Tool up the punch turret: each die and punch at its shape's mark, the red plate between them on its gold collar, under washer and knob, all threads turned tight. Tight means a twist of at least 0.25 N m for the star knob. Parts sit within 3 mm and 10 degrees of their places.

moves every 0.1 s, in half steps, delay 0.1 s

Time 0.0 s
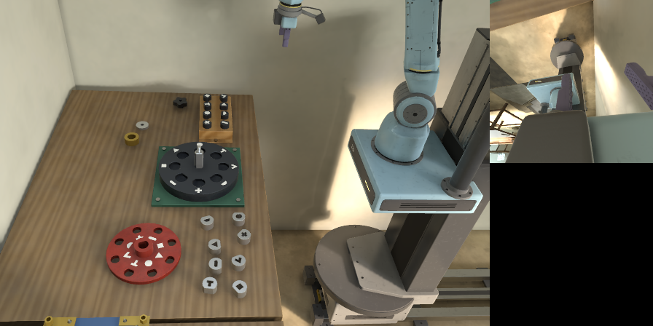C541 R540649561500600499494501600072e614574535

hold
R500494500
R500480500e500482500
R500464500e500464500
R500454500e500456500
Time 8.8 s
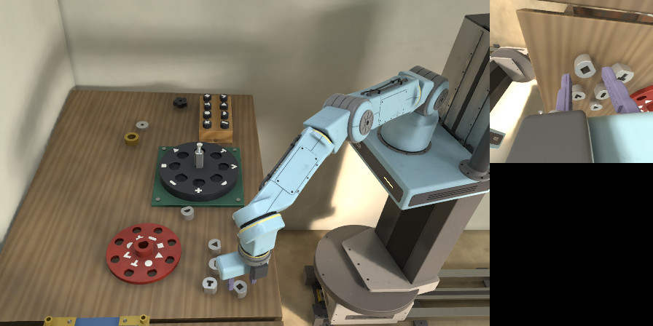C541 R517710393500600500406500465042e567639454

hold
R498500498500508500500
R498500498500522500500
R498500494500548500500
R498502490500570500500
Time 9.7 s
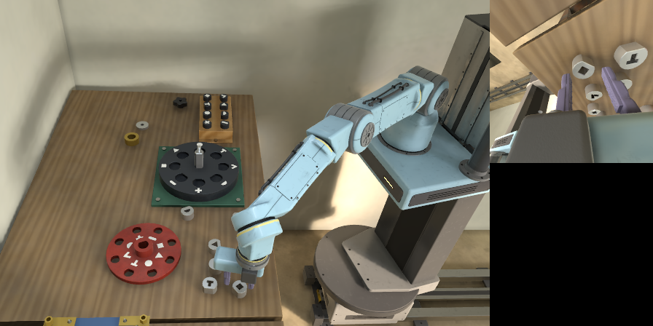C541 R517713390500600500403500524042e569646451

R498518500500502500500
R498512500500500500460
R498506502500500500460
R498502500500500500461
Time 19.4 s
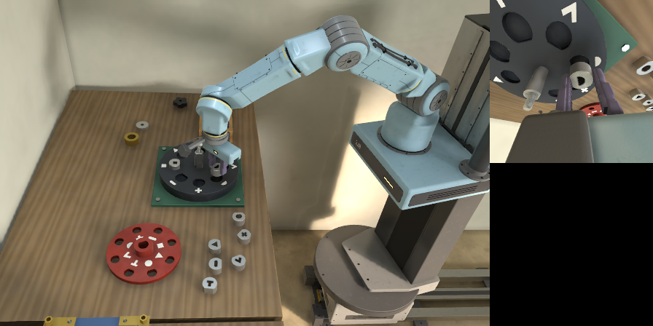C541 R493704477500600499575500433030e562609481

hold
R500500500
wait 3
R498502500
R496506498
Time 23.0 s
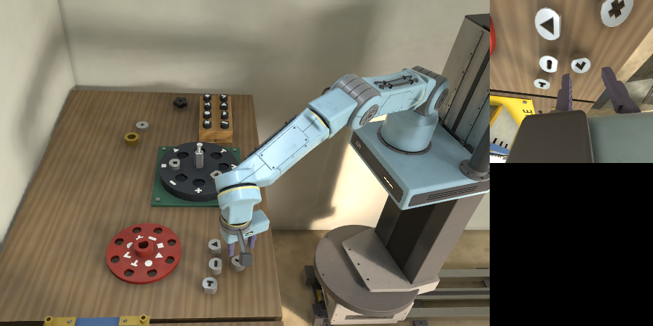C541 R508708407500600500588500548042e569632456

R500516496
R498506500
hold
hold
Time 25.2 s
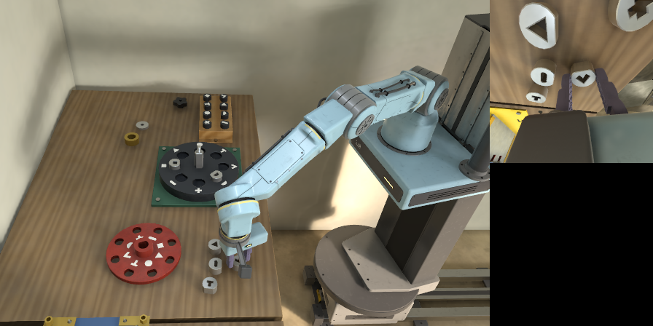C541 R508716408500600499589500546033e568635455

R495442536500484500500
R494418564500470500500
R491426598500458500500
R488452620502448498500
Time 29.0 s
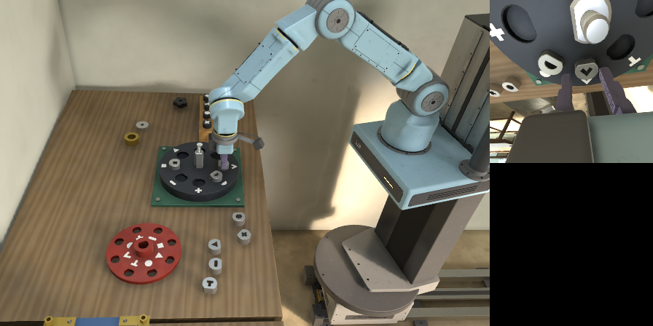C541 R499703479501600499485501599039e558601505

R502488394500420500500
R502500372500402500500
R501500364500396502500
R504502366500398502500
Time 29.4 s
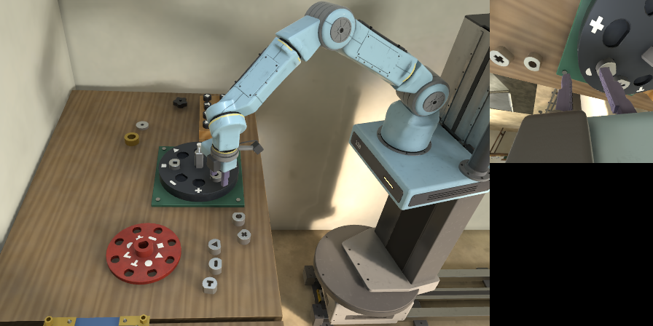C541 R500701454500600499426501567039e556608495

R503506362500396500500
R504516372500402500500
R502526390500416500500
R501532422500440500500
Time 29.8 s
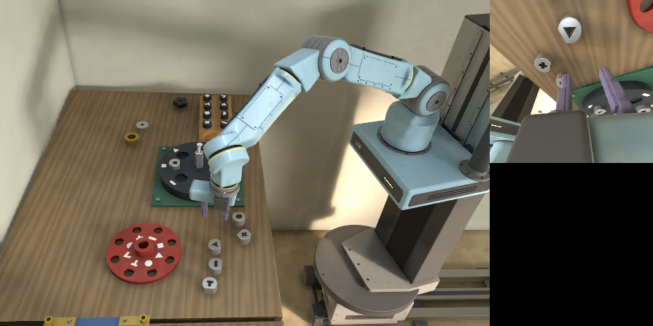C541 R501704427501600500400501502039e555623480

R501534458498466500500
R500526486498486500500
R498516496
R500508498
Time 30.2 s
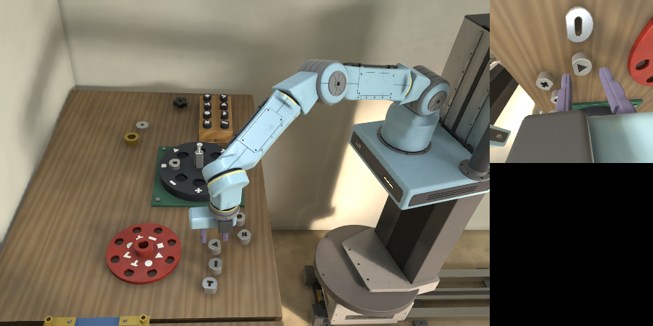C541 R501710421501600499401501485039e554631476

hold
hold
hold
R500502504
R500506506
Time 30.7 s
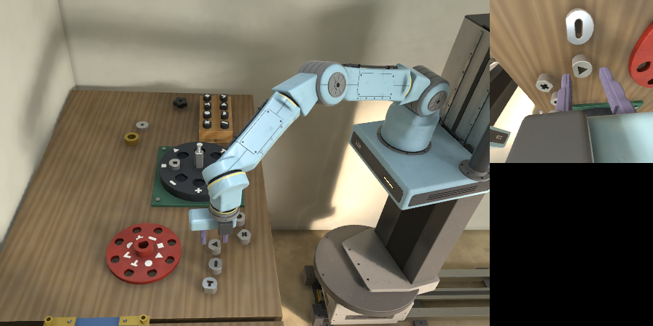C541 R501710421501600499401501486039e554630476

R500514504
R500520502
R498522502
R498520502
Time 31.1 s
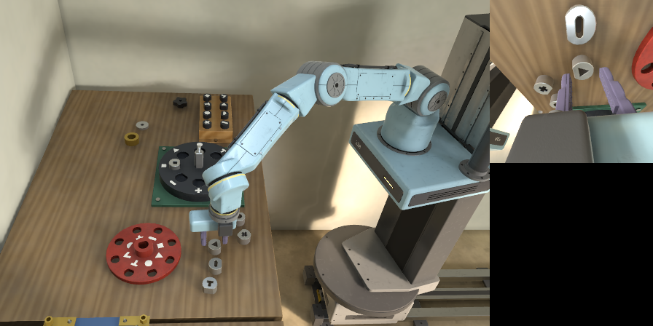C541 R501713422501600499401501486039e554632476

R498516500
R498510498500500500461
hold
hold
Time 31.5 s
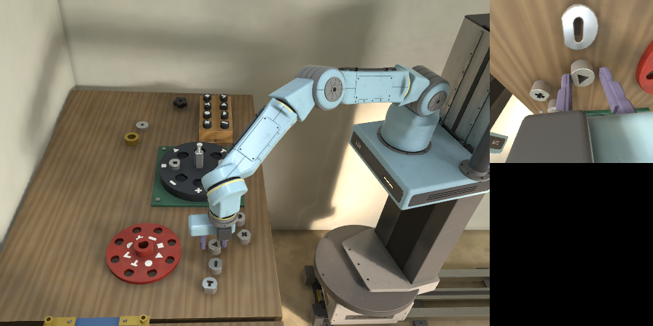C541 R500716422501600499401501486032e553634476

hold
hold
hold
R500498500
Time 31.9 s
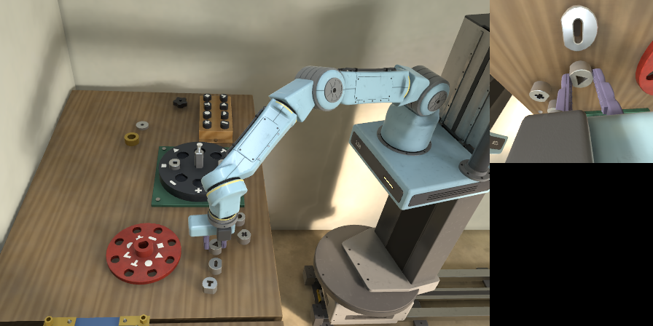C541 R500716422501600499401501486030e553634476

R500490500
R500476500
R500444500
R498414502500502502500
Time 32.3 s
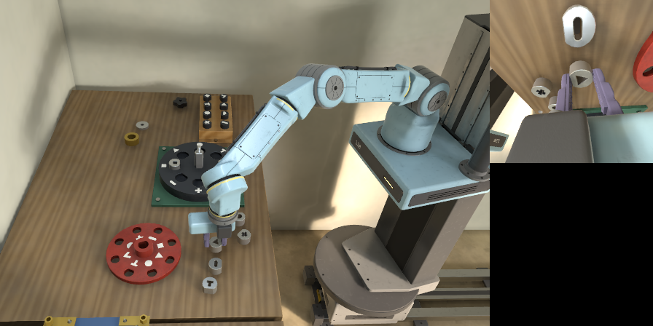C541 R500710422501600499401501486030e554630476

R496396510500504502500
R491400524500508500500
R478424555500518498500
R467456585500528498500e490462558
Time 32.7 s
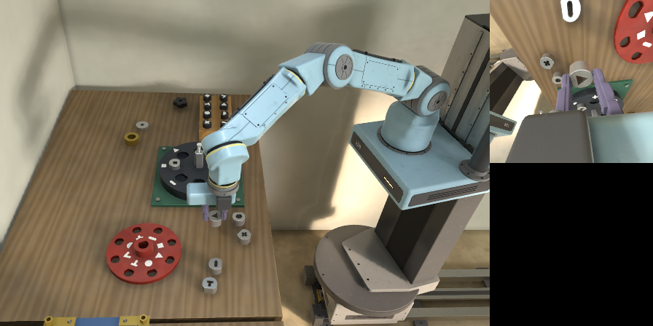C541 R498690428500600499400500493030e556618481

R460482607500536500500e482468571
R456494616500540500500
R454498618500540500500
R454500620500540500500
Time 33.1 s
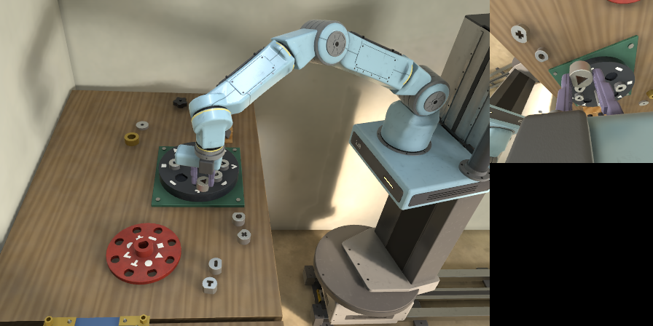C541 R488688452500600499402501522030e553612496

R454500624502540500500
R454500620502540500500
R454504620500542500500
R456510614500538500500
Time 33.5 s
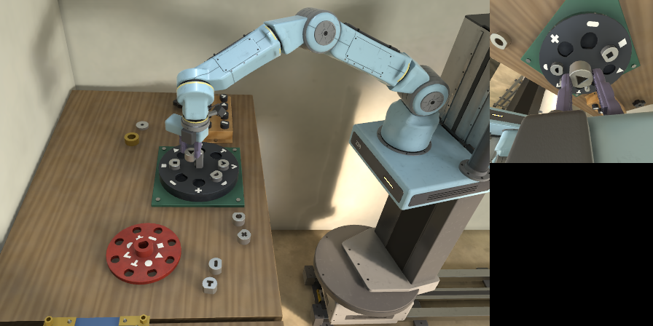C541 R478688479500600499414501551030e550612509

R463518595500532500500
R472528573500524500500
R485536541500514500500
R493538516
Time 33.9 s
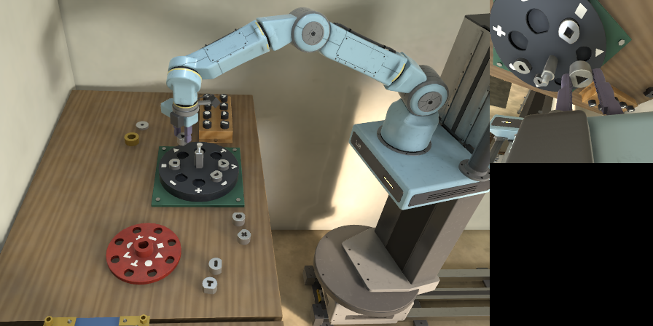C541 R472694495501600499425501566030e547617517

R498540502
R500538502
R502532500
R500528500
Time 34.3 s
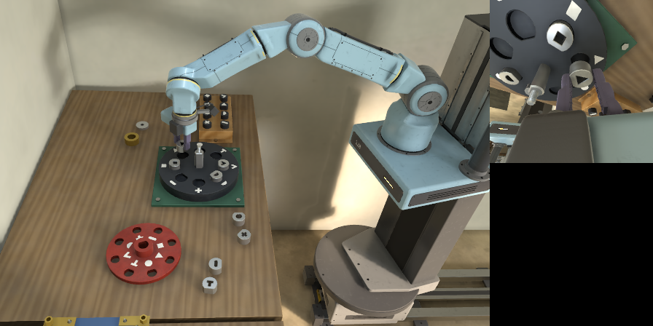C541 R472702496501600499425501566030e545621517

R500518500
R500508500
hold
hold
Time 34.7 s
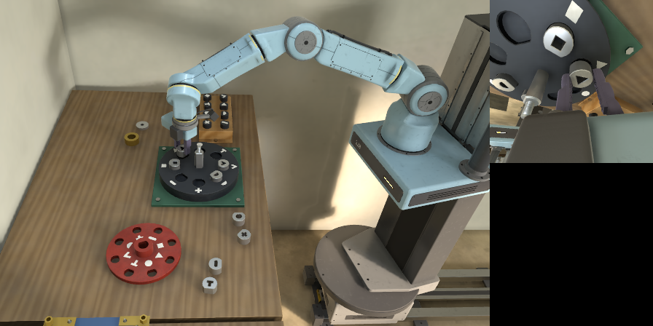C541 R472705496501600499425501566030e544623517

R500500500
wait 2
R500502502500502500500
R500504504
R500512504500502500500
R500518502
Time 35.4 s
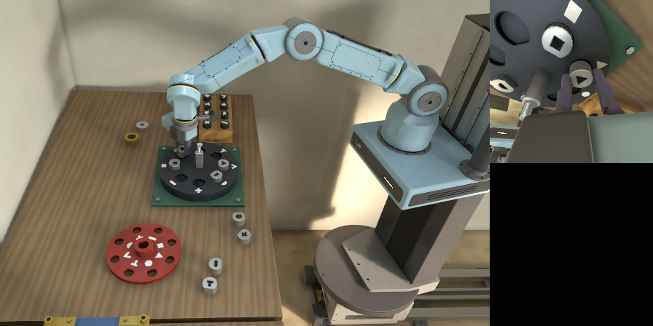C541 R472706496500600499426501567030e544623517

R500516500
R502510500
R500504500
hold
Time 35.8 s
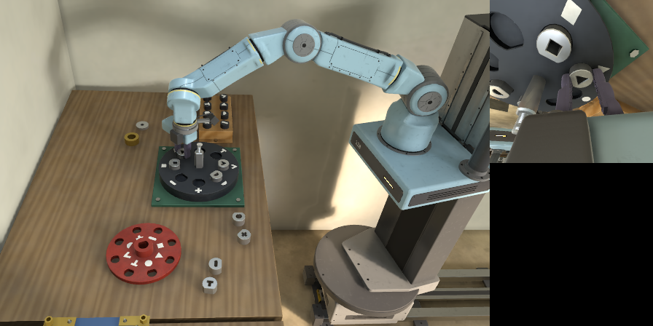C541 R472709496500600499426501567030e544625517

hold
R500502500500500500510
R500502500500500500506
hold
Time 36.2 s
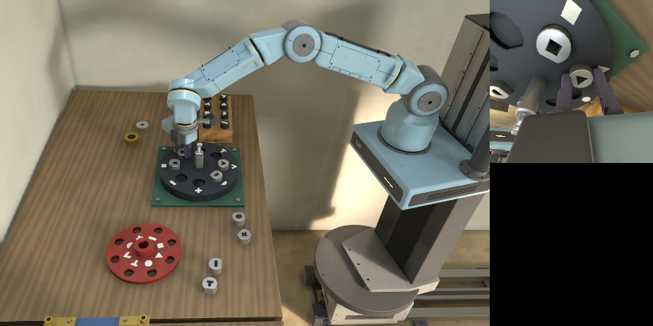C541 R472709496501600499426501567038e544625517

hold
R502494498
R502484498
R502460498
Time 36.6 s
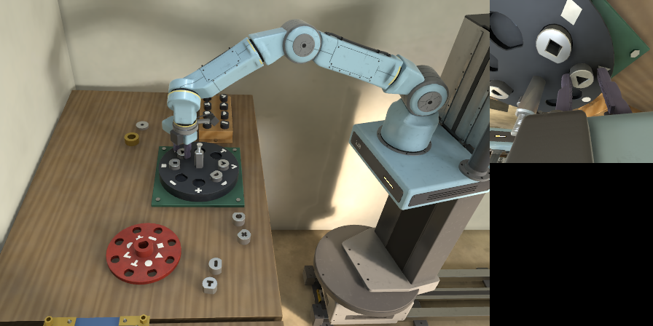C541 R472708496501600499426501567036e544624517

R502428498
R510414488500490500506e520452501
R523420467500476500500e524448497
R540442443500458500500
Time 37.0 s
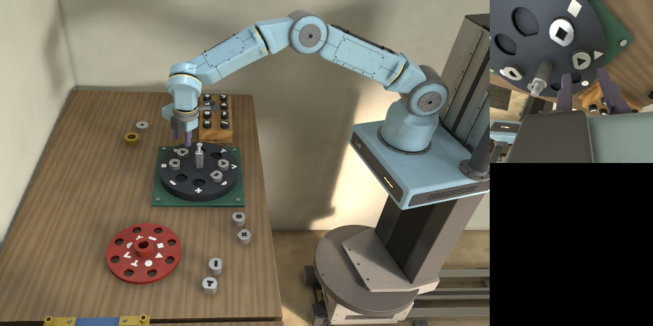C541 R474693494500600499422501563038e548614517

R559470416500438500500
R573492399500424500500
R577500395500420500500
R578500393500420500500
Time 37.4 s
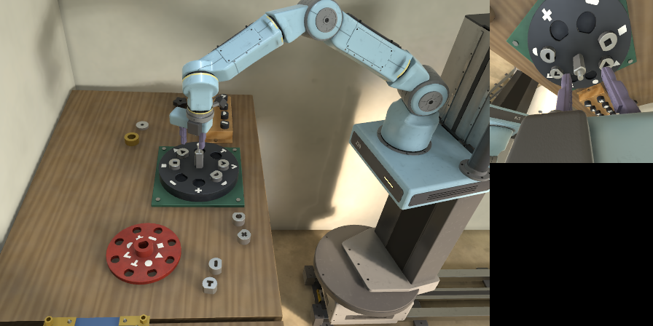C541 R487687475500600499402500519042e554604511

R577502395500422500500
R576510393500420500500
R577524395500420500500
R573538402500424500500
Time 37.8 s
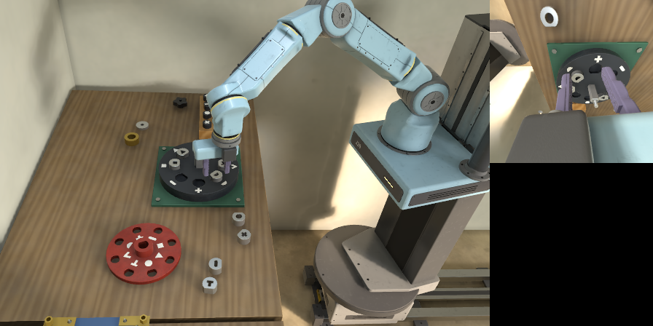C541 R504689452500600500408500460042e558602501

R567550410498432500500
R550556430498448498500e489536464
R529556461500470498500e485538476
R511554484500486500500e485534484
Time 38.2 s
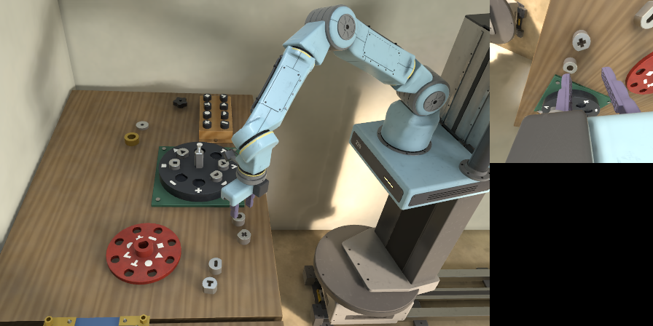C541 R517700435501600499436500424042e556609493

R506546494
R502536498
R500520500
R498508502
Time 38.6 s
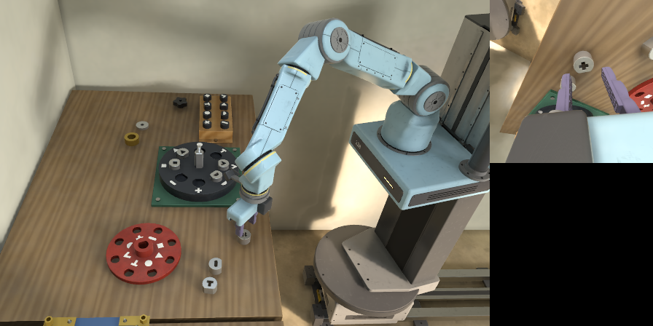C541 R518709433500600499438500421042e554613491

hold
hold
R500500500
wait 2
R500502500
R498506500
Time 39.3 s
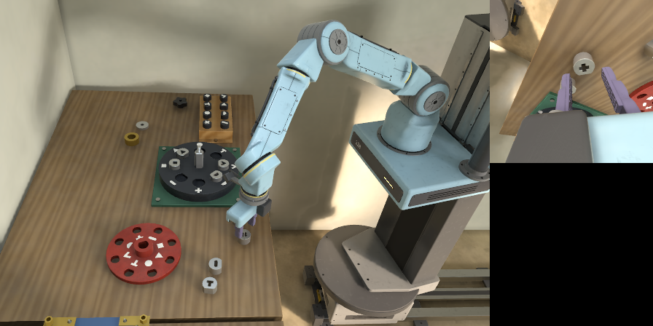C541 R518710434500600499438500421042e554614492

R498516498
R498522498
R500524500
R500524500
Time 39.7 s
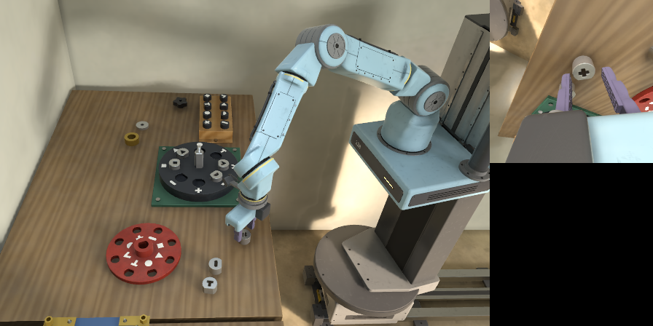C541 R517714433500600499438500421042e553616491

R500518498
R498510498500500500460
R498502500500500500460
R500500500500500500460
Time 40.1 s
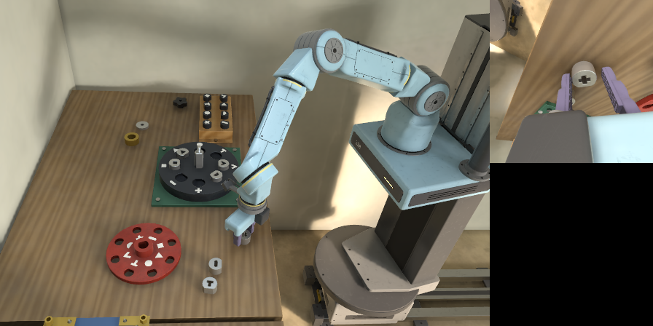C541 R517717433500600499438500421035e552618490

R500500500500500500465
hold
R500500500
R500498500
